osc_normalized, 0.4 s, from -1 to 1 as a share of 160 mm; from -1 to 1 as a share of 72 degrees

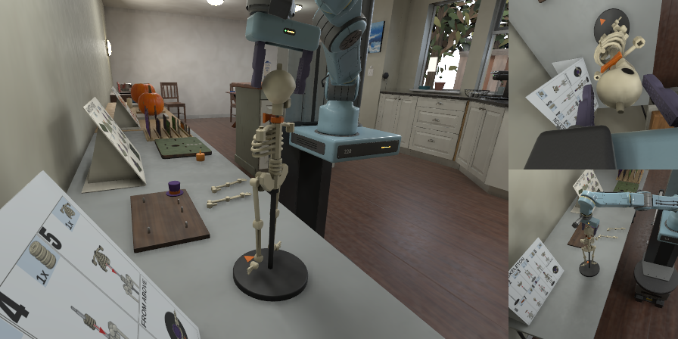R 518 -548 357, -1 -13 -99, 9 99 -13, 62. Camera 931 -744 363, -86 40 -31, 41 91 2

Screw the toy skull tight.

[0.026, 0.025, -0.004, 0.000, 0.000, 0.107, 0.38]
